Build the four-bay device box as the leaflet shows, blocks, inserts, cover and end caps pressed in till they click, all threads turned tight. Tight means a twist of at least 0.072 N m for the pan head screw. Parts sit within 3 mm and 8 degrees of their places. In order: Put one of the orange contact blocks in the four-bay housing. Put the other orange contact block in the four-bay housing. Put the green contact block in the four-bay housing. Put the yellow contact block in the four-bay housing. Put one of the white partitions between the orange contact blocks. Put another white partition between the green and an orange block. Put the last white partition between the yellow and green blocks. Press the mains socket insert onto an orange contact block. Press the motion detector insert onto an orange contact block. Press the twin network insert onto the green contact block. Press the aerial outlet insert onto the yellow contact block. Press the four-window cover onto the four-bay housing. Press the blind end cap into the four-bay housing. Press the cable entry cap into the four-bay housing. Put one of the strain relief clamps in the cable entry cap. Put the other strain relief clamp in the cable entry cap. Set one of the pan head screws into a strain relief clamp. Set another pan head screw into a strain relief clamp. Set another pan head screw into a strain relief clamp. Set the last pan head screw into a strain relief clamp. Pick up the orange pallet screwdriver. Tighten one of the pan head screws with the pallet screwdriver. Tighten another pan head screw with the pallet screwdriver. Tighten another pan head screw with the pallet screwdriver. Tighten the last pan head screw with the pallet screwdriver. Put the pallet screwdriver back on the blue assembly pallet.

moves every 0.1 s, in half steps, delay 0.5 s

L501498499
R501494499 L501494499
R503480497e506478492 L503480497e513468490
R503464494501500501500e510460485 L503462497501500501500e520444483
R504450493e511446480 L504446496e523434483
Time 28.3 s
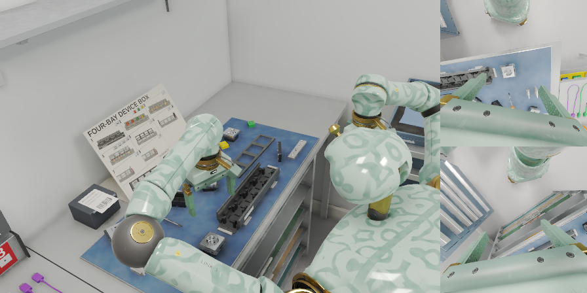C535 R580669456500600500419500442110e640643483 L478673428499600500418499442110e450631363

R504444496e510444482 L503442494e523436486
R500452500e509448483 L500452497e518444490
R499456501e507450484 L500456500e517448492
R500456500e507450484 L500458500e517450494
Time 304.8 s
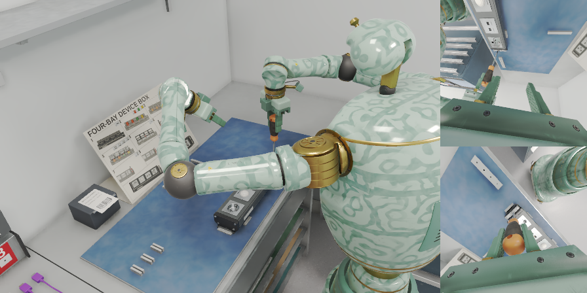C535 R531680527500600502546501411033e597640553 L482663515549574545433500574055e463647423

R500498500500386500500
R500498500500386500500e501482499
R499498501500386500500
R499498501500384500500
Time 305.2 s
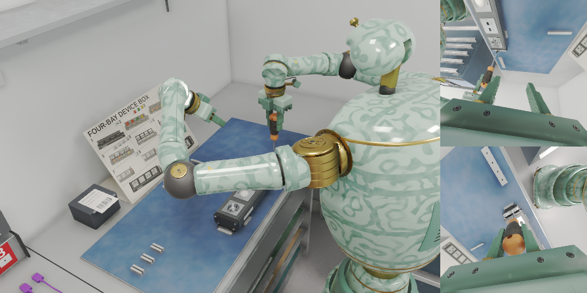C535 R531678526500600500572500431033e597637553 L482663515549574545433500574055e463647423

R500498500500384500500
R503498497501384501500
R501498499501384501500
R500498500500386500500
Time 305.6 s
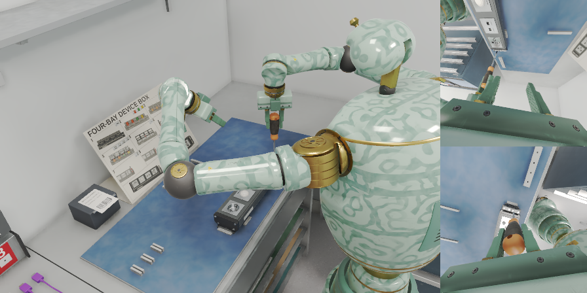C535 R531678527500600500600500507033e598632553 L482663515549574545433500574055e463647423

R497498500499386499500
R499498499500384500500e500490497
R499498499500384500500
R501498499500384500500
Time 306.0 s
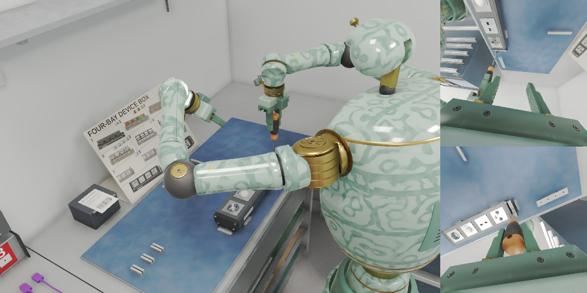C535 R531678527501600500569500572033e598627552 L482663515549574545433500574055e463647423

R501498499500386500500
R500498497500386500500
R501498499500384500500
R501498499500384500500
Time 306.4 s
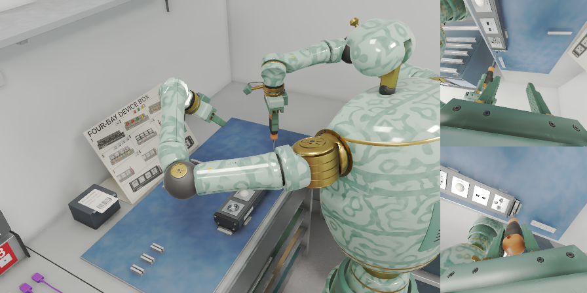C535 R530678527500600500483500599033e598624551 L482663515549574545433500574055e463647423

R503498500500384500500
R501498496501384499500
R501498496501384499500
R501500499500392500500e500500500
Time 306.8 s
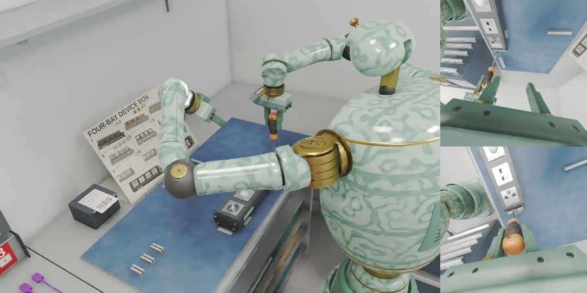C535 R530678527500600500415500553033e598621550 L482663515549574545433500574055e463647423

R501506499500432500500
R503510500500482500500
R500508500500542500500
R500506500500588500500
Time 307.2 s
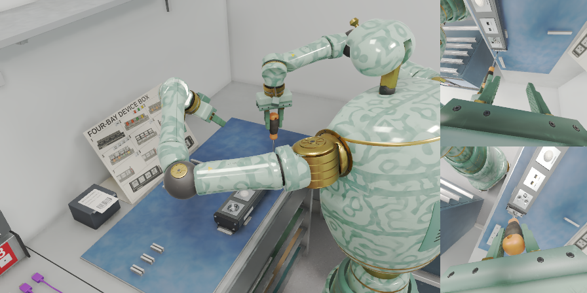C535 R531678526500600500404500473033e598618550 L482663515549574545433500574055e463647423

R500506500500612500500
R501506501499616501500
R500502500499616501500
R500502500499616501500
